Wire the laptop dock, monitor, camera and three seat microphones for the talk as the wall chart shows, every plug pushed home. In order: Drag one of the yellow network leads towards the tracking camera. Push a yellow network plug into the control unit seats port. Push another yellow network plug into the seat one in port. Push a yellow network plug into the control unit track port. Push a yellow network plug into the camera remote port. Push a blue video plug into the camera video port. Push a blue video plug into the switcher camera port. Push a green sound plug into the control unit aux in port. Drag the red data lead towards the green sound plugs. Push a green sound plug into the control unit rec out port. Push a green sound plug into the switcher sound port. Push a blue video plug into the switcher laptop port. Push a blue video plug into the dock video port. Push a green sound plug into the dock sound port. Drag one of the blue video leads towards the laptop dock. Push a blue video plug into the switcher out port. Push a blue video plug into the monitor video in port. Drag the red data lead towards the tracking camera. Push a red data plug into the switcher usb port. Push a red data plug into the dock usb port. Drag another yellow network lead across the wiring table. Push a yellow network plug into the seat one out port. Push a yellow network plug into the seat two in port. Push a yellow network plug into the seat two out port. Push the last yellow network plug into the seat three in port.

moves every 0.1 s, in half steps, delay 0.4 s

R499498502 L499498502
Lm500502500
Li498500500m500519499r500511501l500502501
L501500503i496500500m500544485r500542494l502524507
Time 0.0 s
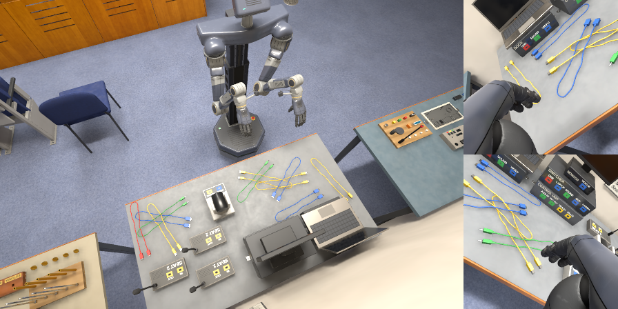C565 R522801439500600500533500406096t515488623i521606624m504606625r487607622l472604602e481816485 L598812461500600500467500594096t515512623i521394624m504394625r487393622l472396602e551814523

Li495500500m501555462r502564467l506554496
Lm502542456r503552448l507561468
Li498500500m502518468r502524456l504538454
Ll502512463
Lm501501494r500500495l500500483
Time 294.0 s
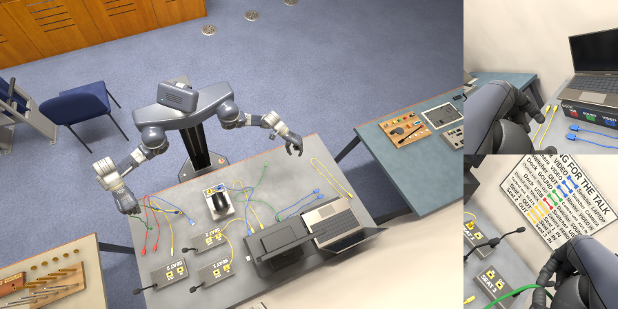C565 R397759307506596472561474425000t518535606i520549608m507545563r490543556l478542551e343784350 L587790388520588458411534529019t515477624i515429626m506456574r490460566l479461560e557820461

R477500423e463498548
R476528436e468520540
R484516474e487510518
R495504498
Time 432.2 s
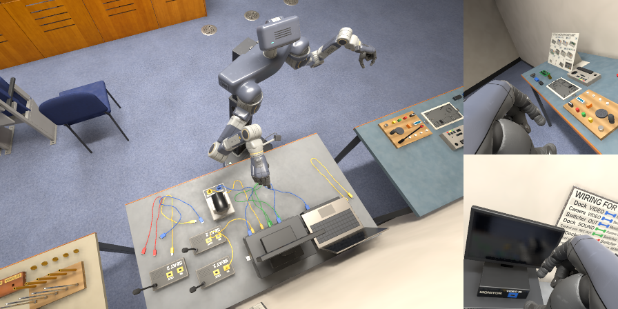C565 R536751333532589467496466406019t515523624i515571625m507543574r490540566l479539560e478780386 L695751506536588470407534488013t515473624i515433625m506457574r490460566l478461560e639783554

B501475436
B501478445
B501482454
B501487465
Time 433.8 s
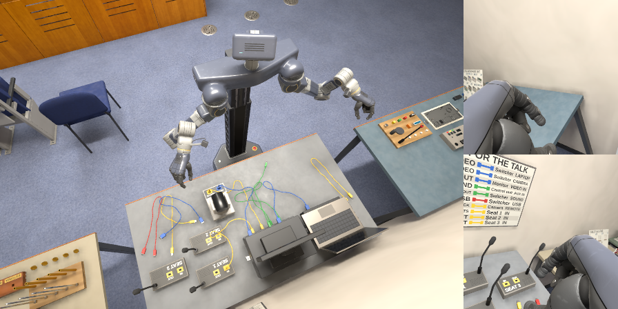C565 R450751334515589456456466417019t515523624i515571625m507543574r490540566l479539560e421780406 L668751422519588457411534529013t515473624i515433625m506457574r490460566l478461560e638783489

L482504499498526502500
L476512497498530504500
L468522495498536506500
L458530492498544506500
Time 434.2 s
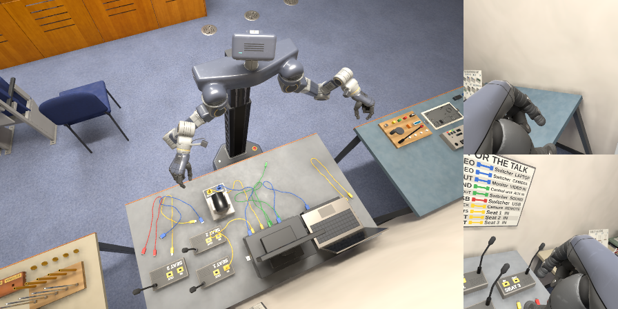C565 R450751334515589456456466417019t515523624i515571625m507543574r490540566l479539560e421780406 L667751421518588457411533531013t515473624i515433625m506457574r490460566l478461560e638783489

L447540488500550508500
L439548484500554510500
L433552481500558510500e466536493
L429556479502558508500e468532491
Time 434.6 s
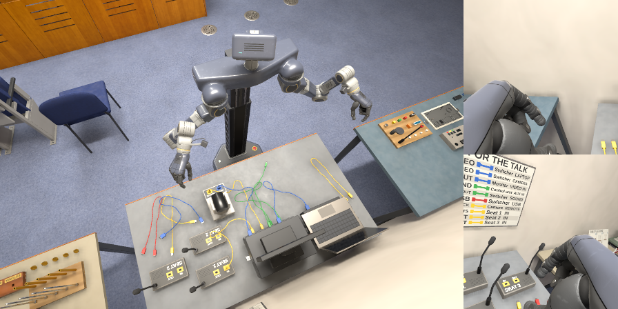C565 R450751334515589456456466417019t515523624i515571625m507543574r490540566l479539560e421780406 L662754420505588453419531550013t515473624i515433625m506457574r490460566l478461560e634788490

L427560479502558508500e469530487
L423562477504558510500
L423562477504556508500
L423562475504556508500
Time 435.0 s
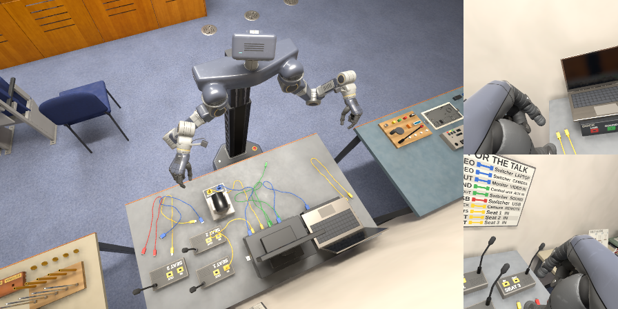C565 R450751334515589456456466417019t515523624i515571625m507543574r490540566l479539560e421780406 L648764416481588456444527578013t515473624i515433625m506457574r490460566l478461560e627796488

L421564475506558506500e487512486
L421566473508558506500e496504494
L421566475508556506500e500502488
L419566475506556504500e509496486
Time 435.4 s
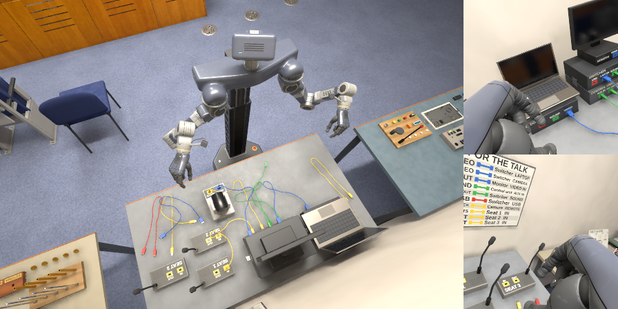C565 R450751334515589456456466417019t515523624i515571625m507543574r490540566l479539560e421780406 L631777412460587472481522596013t515473624i515433625m506457574r490460566l478461560e621802485

L419566473508556502500e515492475
L419566473508556502500e514492459
L419568475508558502500e512492447
L419568475508556502500e511490437
